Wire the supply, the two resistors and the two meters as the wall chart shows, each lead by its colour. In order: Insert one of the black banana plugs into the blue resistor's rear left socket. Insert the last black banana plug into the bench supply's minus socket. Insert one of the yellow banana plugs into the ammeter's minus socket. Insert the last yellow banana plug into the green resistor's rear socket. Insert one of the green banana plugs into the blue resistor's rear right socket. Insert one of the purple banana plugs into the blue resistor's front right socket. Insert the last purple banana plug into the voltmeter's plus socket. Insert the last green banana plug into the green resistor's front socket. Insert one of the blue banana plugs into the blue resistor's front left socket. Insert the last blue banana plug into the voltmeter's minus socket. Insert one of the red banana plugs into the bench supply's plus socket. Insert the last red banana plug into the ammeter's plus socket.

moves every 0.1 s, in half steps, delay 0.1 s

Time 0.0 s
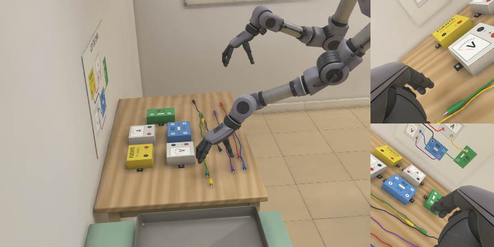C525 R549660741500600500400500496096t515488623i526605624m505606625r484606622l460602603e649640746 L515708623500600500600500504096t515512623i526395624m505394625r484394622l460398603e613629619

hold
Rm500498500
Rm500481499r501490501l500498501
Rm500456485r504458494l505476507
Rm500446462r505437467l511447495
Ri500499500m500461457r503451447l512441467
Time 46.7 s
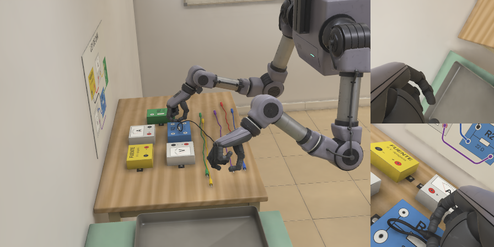C525 R479713711501600492402499483000t515536608i522555609m505545562r488543555l472540551e581681722 L517678544485590459599512490010t516471608i522436610m505456574r489460566l473462560e612683571

R503522500515500506500
R500520500507500502500
R500520500
R500512500
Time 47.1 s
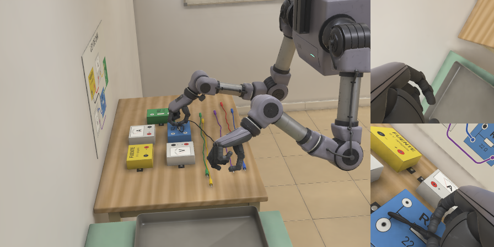C525 R479718711497600501402497483000t515535608i522555609m505545562r488543555l472540551e584683716 L517678544485590459599512490010t516471608i522436610m505456574r489460566l473462560e612683571

R500506500
Rt502508497i499492495
Rt502510496i499491494
Rt502511495i499489493
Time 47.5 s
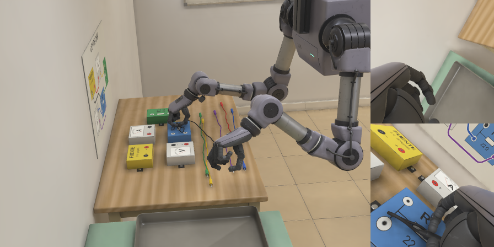C525 R479719711497600502402497483000t515536608i522555609m505545562r488543555l472540551e584683715 L517678544485590459599512490010t516471608i522436610m505456574r489460566l473462560e612683571

Rt503513494i499488492
Rt504514493i499486490
Rt504515493
hold
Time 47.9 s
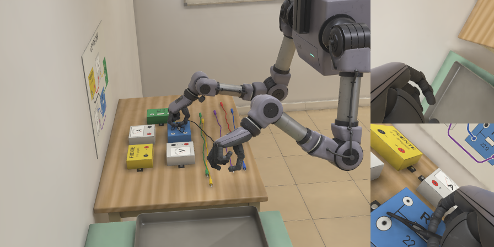C525 R479719711497600502402497483000t515536608i522555609m505545562r488543555l472540551e584683715 L517678544485590459599512490010t516471608i522436610m505456574r489460566l473462560e612683571

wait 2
R499496498
R493490498
R481490495t504513494i499487491
R470496493t503508497i499491494
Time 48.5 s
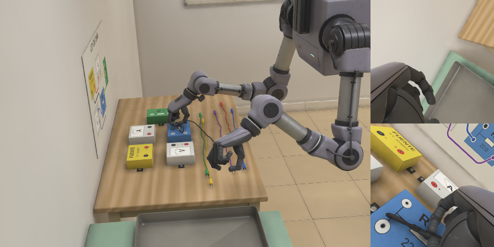C525 R478718711497600501402497483000t515536608i522555609m505545562r488543555l472540551e583683715 L517678544485590459599512490010t516471608i522436610m505456574r489460566l473462560e612683571

R470504493t503505498i500493495
R478510494
R489512496
R496510498
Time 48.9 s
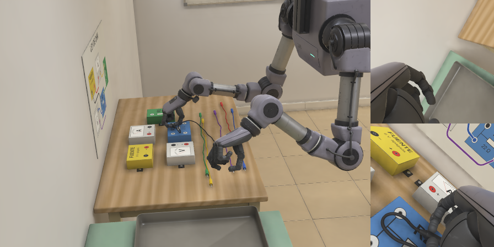C525 R472719710497600501402498483000t515535608i522555609m505545562r488543555l472540551e578682713 L517678544485590459599512490010t516471608i522436610m505456574r489460566l473462560e612683571

hold
hold
Rt501507498
hold
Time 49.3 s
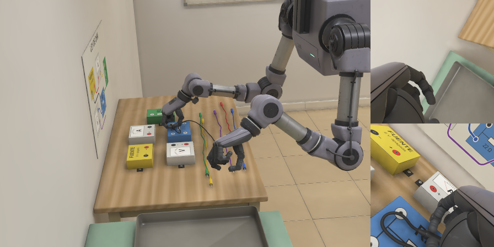C525 R472719710497600501402497483000t516535608i522555609m505545562r488543555l472540551e577682712 L517678544485590459599512490010t516471608i522436610m505456574r489460566l473462560e612683571

Rt501505498i500495497
Rt501502499i500498499
Rt500499500i500501500
hold
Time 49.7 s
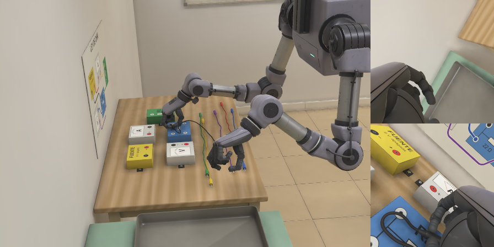C525 R472719710497600501402497483000t516535608i522556609m505545562r488543555l472540551e577682712 L517678544485590459599512490010t516471608i522436610m505456574r489460566l473462560e612683571

Rt500499500i500501500
R500502500t500498500i500501500
Rt500496500i500503500
Rt500495500i500504500
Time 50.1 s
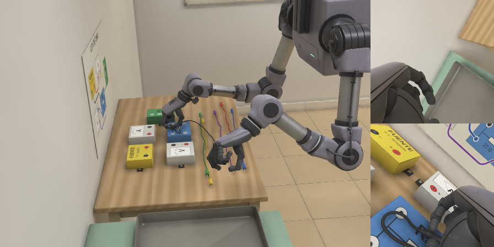C525 R472720710497600501402497483003t516533608i522558609m505545562r488543555l472540551e577682712 L517678543485590459599512490010t516471608i522436610m505456574r489460566l473462560e612683571

R500500500t500497500
Rt500500501i500502500m500499504r500498504l500499503
R500500500501500502500t500501500m500498507r500497506l501498505
R502500499515500506500t500501500i500501500m500498507r500498507l501498506
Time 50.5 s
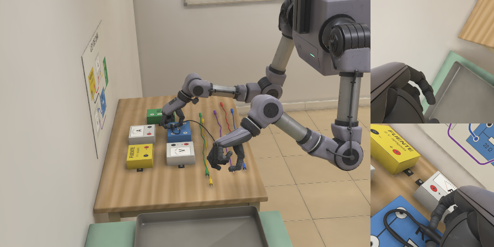C525 R472720710497600501402497483008t515530608i522561609m505544565r488542558l472539553e577682712 L517678544485590459599512490010t516471608i522436610m505456574r489460566l473462560e612683571

R503498498528502514500m500500506r500499506l500499505
R502498496535502516500m500500505
R502500496535502516500r500500502l500500502
R502500499537502515500r500500501
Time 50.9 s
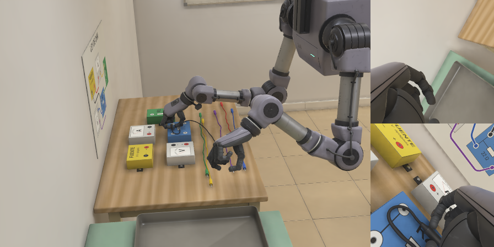C525 R472719710488597521402492483007t516531608i522562609m505543573r489540565l473538559e581683705 L517678543485590459599512490010t516471608i522436610m505456574r489460566l473462560e612683571

R502502499537502515500r500500501
R502500499535502516500
R502502499536502518500
R504502499536502518500
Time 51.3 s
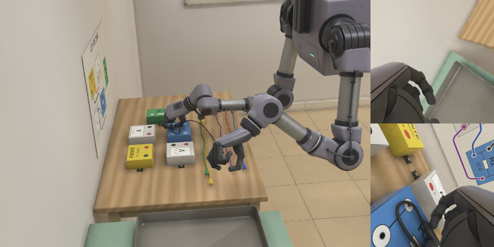C525 R472719711478586545403485481007t515531608i522562609m505543574r489540566l473538559e585684696 L517678543485590459599512490010t516471608i522436610m505456574r489460566l473462560e612683571

R503502498535502516500
R502502499535502516500
R502504499534500514500t500499501
R503504500520500510500
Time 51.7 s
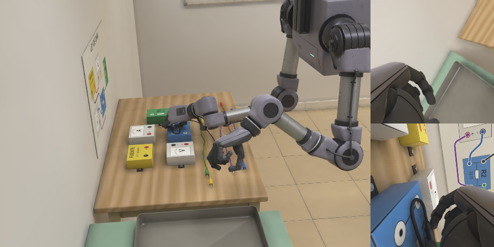C525 R472718711470568566405479478007t515531608i522562609m505543574r489540566l473538559e589684692 L517678543485590459599512490010t516471608i522436610m505456574r489460566l473462560e612683571

R501502502508500504500
hold
hold
Rt501499501
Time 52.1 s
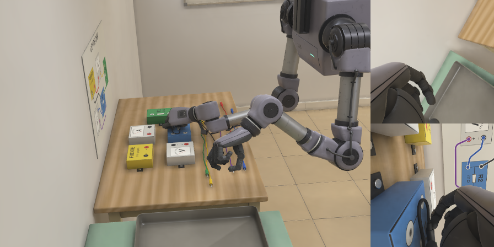C525 R472718711468563571405478476006t515531608i522562609m505543574r489540566l473538559e590684692 L517678543485590459599512490010t516471608i522436610m505456574r489460566l473462560e612683571

R501502504498502501500
R500502503497514500500
R498502504494526499500
R497502502494530499500t501498500
R498500501494530499500t502498500
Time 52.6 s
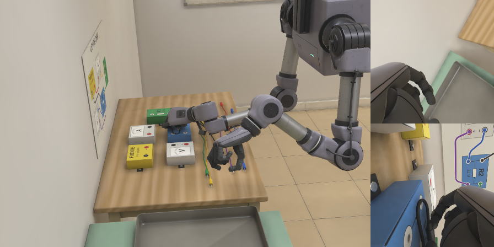C525 R472718711474564572404478485007t515531609i522562609m505543574r489540566l473538559e587684691 L517678544485590459599512490010t516471608i522436610m505456574r489460566l473462560e612683571

R500502500493532498500t502499500
R499502498493532498500
R499506498496520501500t502499500
R502508499t502502500i500499500
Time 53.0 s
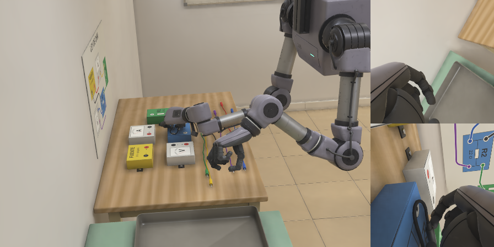C525 R473718711491568573403479508008t515530609i522562609m505543574r489540566l473538559e580681687 L517678544485590459599512490010t516471608i522436610m505456574r489460566l473462560e612683571

R503510500t501505500i499496500
R501510502499500498500
R501510502t502504500i500495500
R504510499t502503500i500496500
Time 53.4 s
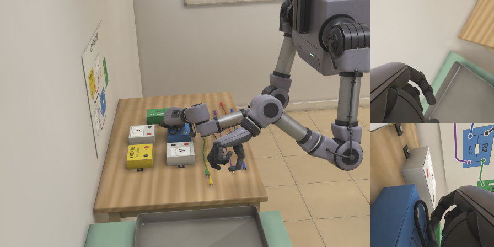C525 R472718711493568573403479511004t514533608i522560609m505543574r489540566l473538559e579681686 L517678544485590459599512490010t516471608i522436610m505456574r489460566l473462560e612683571

Rt501503500i499496501
Rt501503500i499495500
Rt502501499i500498499
Rt502505497i500494497m500500498r500500498l500500498
